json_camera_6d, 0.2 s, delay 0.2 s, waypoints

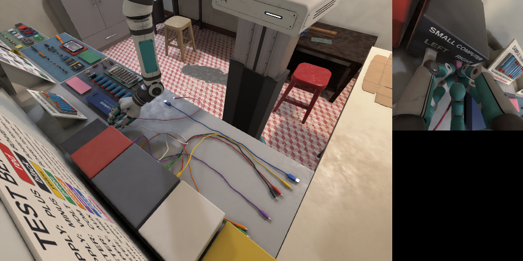R -369 -34 819, -77 61 20, -39 -69 60, 18, tips 0 -21 147, 12 -4 147, 3 8 145, 12 -17 93, -10 -2 147. Base. Camera 669, -3 -60 -80
{"arm": {"position": [-0.369, -0.034, 0.819], "rotation": [-0.510, -0.383, -0.770, -0.391, -0.694, 0.604], "gripper": 0.018, "thumb": [0.000, -0.021, 0.147], "index": [0.012, -0.004, 0.147], "middle": [0.003, 0.008, 0.145], "ring": [0.012, -0.017, 0.093], "little": [-0.010, -0.002, 0.147]}, "base": [0.000, 0.000, 0.000]}

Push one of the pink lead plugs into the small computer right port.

{"arm": {"position": [-0.367, -0.037, 0.822], "rotation": [-0.545, -0.411, -0.731, -0.381, -0.655, 0.652], "gripper": 0.014, "thumb": [0.000, -0.021, 0.147], "index": [0.012, -0.004, 0.147], "middle": [0.004, 0.004, 0.144], "ring": [0.012, -0.017, 0.093], "little": [-0.003, -0.002, 0.144]}, "base": [0.000, -0.001, 0.000]}
